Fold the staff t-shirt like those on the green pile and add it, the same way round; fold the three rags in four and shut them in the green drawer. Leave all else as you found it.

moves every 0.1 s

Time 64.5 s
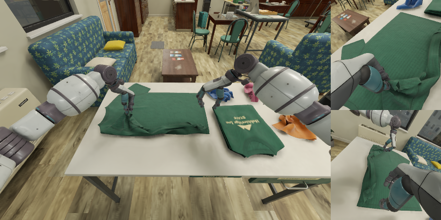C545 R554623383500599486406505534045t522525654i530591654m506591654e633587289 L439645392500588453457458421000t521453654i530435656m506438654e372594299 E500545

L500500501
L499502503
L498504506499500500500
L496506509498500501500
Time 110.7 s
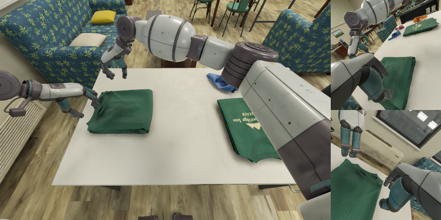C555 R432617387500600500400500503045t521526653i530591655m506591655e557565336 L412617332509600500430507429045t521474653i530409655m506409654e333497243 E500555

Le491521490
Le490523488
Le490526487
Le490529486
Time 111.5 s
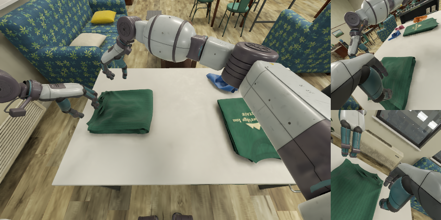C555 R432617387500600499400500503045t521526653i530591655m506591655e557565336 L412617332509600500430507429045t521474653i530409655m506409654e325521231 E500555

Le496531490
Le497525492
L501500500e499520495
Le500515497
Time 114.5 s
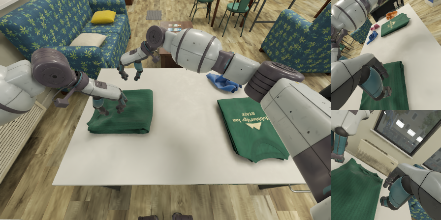C555 R450620387479598501402479501029t522534653i530584654m506584654e581578328 L440619331482598497410483459031t522467653i530417654m506416654e335573260 E500555

R528508499500499509500 L540504499498515510500t500501500i500501500m500500501e534525555
R528509500499499509500i500502501m500501501 L540505499498515510500i500498500m500499500
R528510500499499509500 L539506499498514511500t500504501i500496501
R528514500500499510500e523523479 L539511499497511512500t500502501
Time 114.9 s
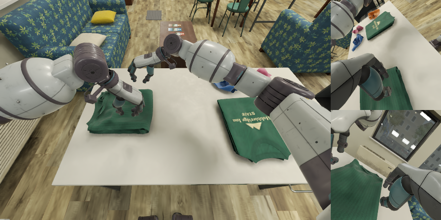C555 R462623387466594500406466499032t521532653i530584655m506584655e592587320 L456621331467594499408467480031t522468653i530417654m506416654e351583282 E500555

R529517500500500511500 L540516499496509512500
R530522499499500511500 L539523499496507512500
R528524500500500511500 L536527499497506511500
R524524500500500510500 L530527499497506509500
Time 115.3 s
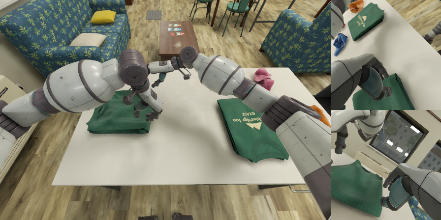C555 R474631387451587500413451499032t521532653i530584655m506584655e600599309 L472630330451587499413451493032t521468653i530416655m506416654e371590300 E500555

R519520499500500508500 L524523499498505508500
R514515499500500506500 L518518500499504506500
R509511500500500504500 L513513499499503503500
R505506500 L506507499499501501500
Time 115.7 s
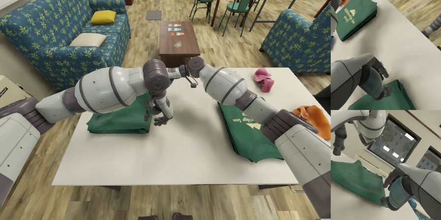C555 R480638387443582500418443499032t521532653i530584655m506584655e601607302 L480638330443582500418443500032t521468653i530416655m506416654e383595307 E500555

L501502500
hold
hold
R500502500 L500501500
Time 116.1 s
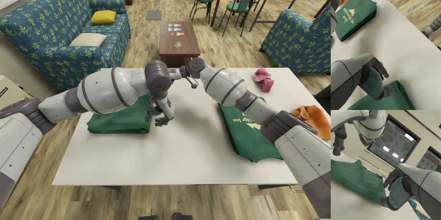C555 R481638387443582500418443499032t521532653i530584655m506584655e601607302 L481638330443582499418443500032t521468653i530416655m506416654e384595307 E500555

R500504500 L500503499
R499506500e499499501 L499505499
R499505500 L498506499
R499505500 L498506499
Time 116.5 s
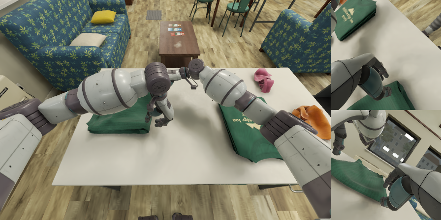C555 R480640387443582500418443499032t521532653i530584655m506584655e601607302 L480640330443582499418443500032t521468653i530416655m506416654e383596306 E500555

R498506499 L498506499
R498506500 L499505500
R498505501 L499505500
R498506500 L498505499
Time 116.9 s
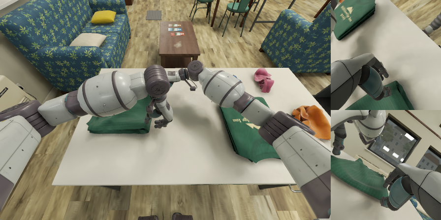C555 R480643387443582500418443499032t521532653i530584655m506584655e600609302 L480642330443582499418443500032t521468653i530416655m506416654e383597305 E500555

R498505500 L497505499
R497505500 L497505499
R497505500 L497505500
R497505499 L497505500
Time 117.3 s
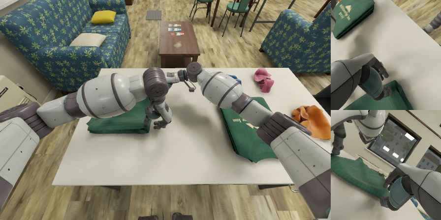C555 R478645387443582500418443499032t521532653i530584655m506584655e598610302 L478645330443582499418443500032t521468653i530416655m506416654e381597304 E500555

R497504500 L497505500
R496504500 L496504500
R496504500 L495504500
R496504500 L495504500
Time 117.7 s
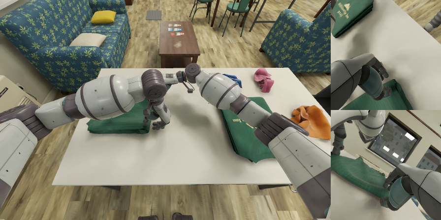C555 R477647387443582500418443499032t521532653i530584655m506584655e597611302 L477647330443582499418443500032t521468653i530416655m506416654e380598303 E500555

R495503500 L496503500
R495503500 L496503500
R495503500 L495503500
R495503500 L495503500
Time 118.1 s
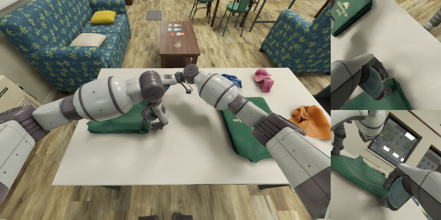C555 R475648387443582500418443499032t521532653i530584655m506584655e595612302 L475648329443582499418443500032t521468653i530416655m506416654e378598301 E500555

R495502500 L495502500
R495502500 L495502500
R495502500 L495502500
hold
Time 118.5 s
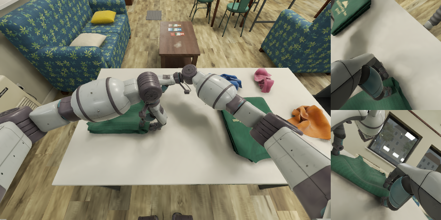C555 R473649387443582500418443499031t521533653i530584655m506584655e594612303 L473649329443582499418443500032t521468653i530416655m506416654e376598300 E500555

R499502500
Rt500498501
hold
R499502500t500500501i500498500m500497500 Lt500498500i500502500m500501500
R498502500t500503501i500495500m500494500 L499501500t500494500i500505500m500505500
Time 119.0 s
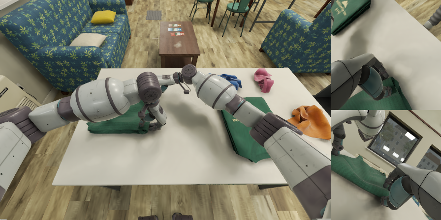C555 R472649387443582500418443499028t522534653i530583655m506583655e594612303 L472649329443582499418443500031t522467653i530417655m506416654e376598300 E500555

R498503500t500504500i500494500 L498501500i500505500
R498503500t500504500i500494500m500494500 L498501500t500495500i500506500m500505500
R498502500t500504500i500494500m500494500 L498501501t500496500i500506500m500505500
R498501500t500503500i500494500m500494500 L498502500t500496500i500506500m500505500
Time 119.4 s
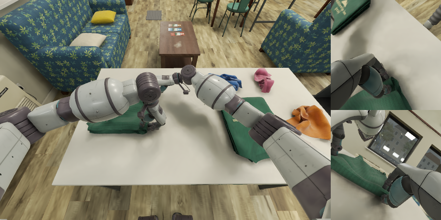C555 R472650387443582500418443499017t522539653i530577655m506576655e593612303 L472649329443582499418443500019t522462653i530423655m506421654e376598300 E500555

R498501500t500504500i500494500m500494499 L498502500t500496500i500506500m500505500
R498501500t499504500i500494500m500493499 L498502500t500495500i500506500m500505500
R498502500t499504500i500493499m500494499e499498502 L498502500t500495500i500506500m500505500
R498502500t500505500i500493500m500494500e499498502 Lt500495500i500507500m500505500
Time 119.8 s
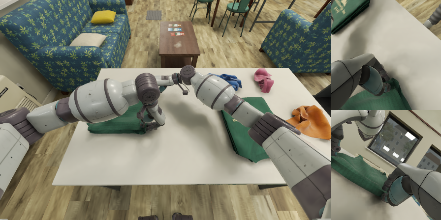C555 R471650387443582500418443499007t521543654i530571655m506570655e592612303 L471650329443582499418443500008t522457654i530430655m506428655e375598299 E500555

R498502500t500503500i500492499m500494499e499500501 L498501500t500494500i500507500m500506500
R498502500t500501499i500492499m500493499 L498502500t500494500i500508499m500506500
R498503500i500495498m500492498 L498502500t500492499i500508498m500506499
Rt500503499i500495498m500495498 Lt500497499m500507499
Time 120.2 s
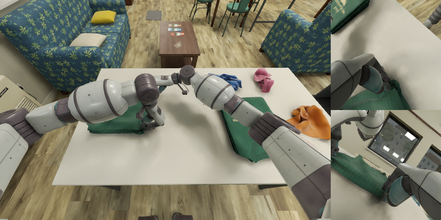C555 R470650387443582500418443499005t521542653i530568656m505566656e592612304 L470651329443582499418443500003t521457655i530434656m506432656e374598299 E500555

R499503500t501511498i499491497 Lm500508498
Rt501518495i499486495m501495496 Lt500492498m500503499
Rt502522493i499483494m501493496 Lt501483496i499508497m501503497
Rm501492496 Lt502476493i499513495m501505496
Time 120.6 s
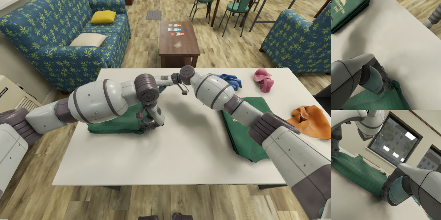C555 R470650387443582500418443499003t521544653i531568656m506567655e592612303 L470651329443582499418443500002t521457655i530436655m506433656e374598298 E500555

Rt502521493 Lt503473491i499516494m501508496
hold
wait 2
Lt503473491
R499500500 L499499500
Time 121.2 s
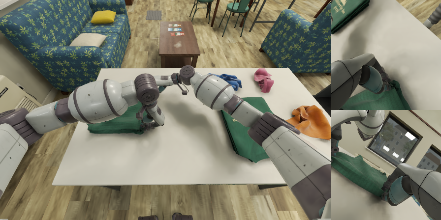C555 R470650387443582500418443499003t522544653i531567656m506567655e592612303 L470651329443582499418443500001t521456655i530437655m506433656e374598298 E500555

R499495500 L498494500500500499500
R498489500500500498500 L497488501500500497500
R496481500500500497500 L496481501500500496500e489489498
R495476500499500497500 L495477500500500495500
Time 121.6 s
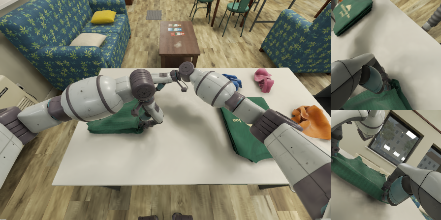C555 R469644387445584500416445499002t522544654i531567656m506567655e593610305 L469645329446584500416446500001t521456655i530437655m506433656e372595298 E500555

R496476501499500497500 L494476500500500494500
R495476501500499497500e504483511 L494477500500500494500
R494476501500499497500e504482511 L494476501500500494500
R494476500500500498500e503484510 L493476501500500494500
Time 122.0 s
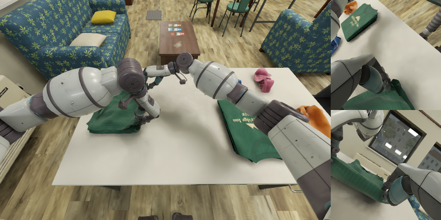C555 R467634387449586499414449499002t522544654i531567656m506567655e595602310 L467634330454589500411454500001t521456655i530437655m506432656e366591295 E500555

R494476500500500498500 L492476500500500493500
R493477500500500497500i498484494 L492477500500500493500
R493479501 L492480500499500494500
R494483501500500498500 L494484500499500495500
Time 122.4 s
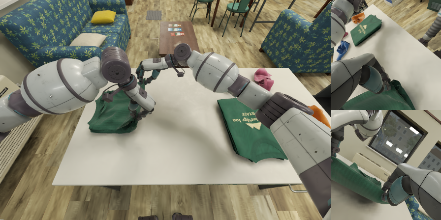C555 R464625387452588499412452499002t521544654i530567656m506566655e595596314 L464625330463593500407463500001t521456655i530437655m506432656e360586291 E500555

R496487501 L495488500500500497500
R497491500t502522493 L497492500500500498500
L499496500
R500499500500500500500
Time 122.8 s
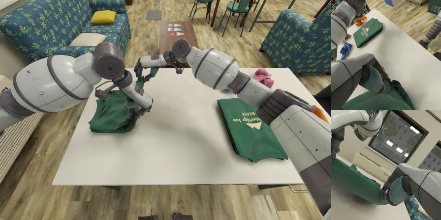C555 R463622387453588499412453499002t521544654i529567656m506566655e594594315 L463622330466594500406466500001t521456655i530437655m506432656e357585289 E500555

Ri500483493m501492496
hold
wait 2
R497494500500500499500 L497494500500500499500
R494487500 L495487500500500498500
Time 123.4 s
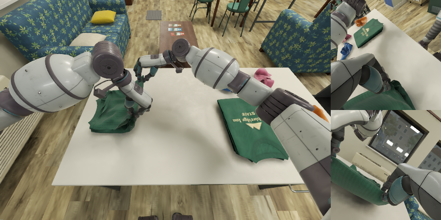C555 R462620387453588499412453499002t521543654i531565655m506567655e594594315 L462620330467594500406467500001t521456655i530437655m506432656e356584289 E500555

R490479500500501498500e498484509 L492480500500500497500
R489477499e498481511 L490476499500500496500
R490472499500501498500 L489473499500500495500
R491473499500500497500 L490473499499501495500
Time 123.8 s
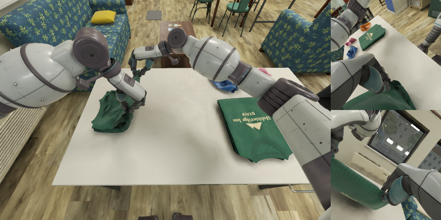C555 R458610387456590500410456501002t521543654i531565655m506567655e593586320 L458610329473596500404473500001t521456655i530437655m506432656e352580286 E500555

R492472499500500497500 L491473499499501496500
R494472499500501498500 L491473499500501496500e490485494
R495472499499501498500 L493473499500501495500
R496471499500501498500 L494471499499500495500
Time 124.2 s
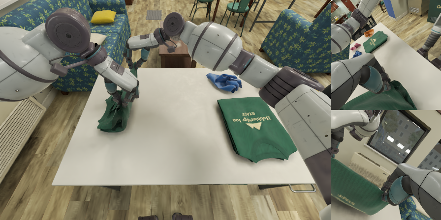C555 R456598386460591500409460502002t521543654i531565655m506566655e592578323 L455598329479598500402479502001t521456655i530437655m506432656e348574283 E500555

R496471499500501498500e499478508 L495472498499500495500
R498472499500501498500e500477508 L496472498499501495500
R499471498500501498500e501478506 L497471499500502496500
R501472497499502498500 L498472499500502496500
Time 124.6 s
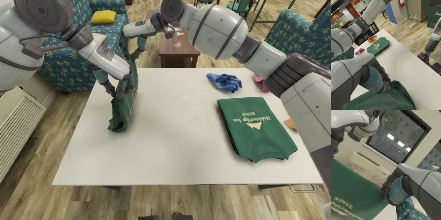C555 R455586386463593500407463504002t521543654i531565655m506566655e592569326 L454586328486599501401486504001t521456655i530437655m506432656e346570282 E500555

R503470497500503499500 L500471498499502496500
R505472497500503499500 L501473496499503497500
R507472497500503499500 L501472496500504497500
R508473496500503500500e510481500 L501473496499503497500
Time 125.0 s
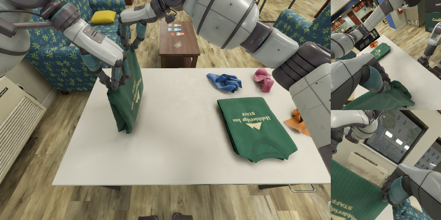C555 R458574384464593502407464508002t521543654i531565655m506566655e594562327 L454574327491600501401491508001t521456655i530437655m506432656e346567284 E500555

R509474495500503500500 L502473497499503497500
R511474494500503499500 L502474496500503497500
R513474495500504499500 L502475495500504496500
R514476493500504499500 L503476494499504496500e502492506
